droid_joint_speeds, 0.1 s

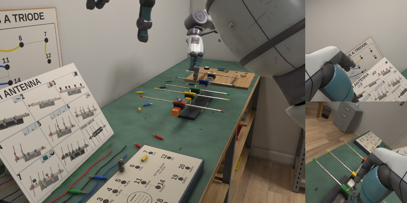R joints 98 44 -88 97 115 -62 -61, 647 -65 168, -1 4 -100, -25 97 4, 16, tips 21 32 153, 23 81 155, 9 56 78. L joints 34 58 28 114 69 -78 1, 625 547 452, 41 -7 -91, -89 16 -42, 119, tips 21 14 152, 30 -130 154, 6 -130 154. Torso joints 508. Base. Camera 286 1056 498, 42 -83 -37, -89 -45 0

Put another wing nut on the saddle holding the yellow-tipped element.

[-0.07, -0.46, -0.01, -0.32, 0.08, -0.27, -0.42, 0.99, 0.000, 0.000, 0.000, 0.000, 0.000, 0.000, 0.000, 0.000, 0.000, -0.04, -0.03, 0.00, 0.00, -0.02, 0.00, -0.01, 0.00, 0.000, 0.000, 0.000, 0.000, 0.000, 0.000, 0.000, 0.000, 0.000, 0.013, 0.000, 0.000, 0.00]
